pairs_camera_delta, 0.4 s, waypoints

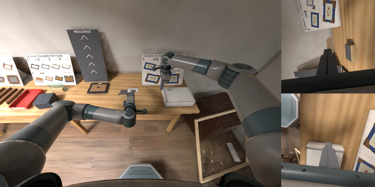R 172 -46 807, 0 67 75, 0 -75 66, 0. L -59 -11 722, 0 -55 84, 0 84 55, 0. Base. Head 0 48. Camera 712, 0 -67 -75

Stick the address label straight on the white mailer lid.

R: position x=+0 y=+0 z=-1 grip=+1 | L: position x=+0 y=+0 z=+0 rotation rx=+0.0 ry=-0.1 rz=+0.0 grip=-1 | base forward=+13 left=-112 turn_left=+0.2
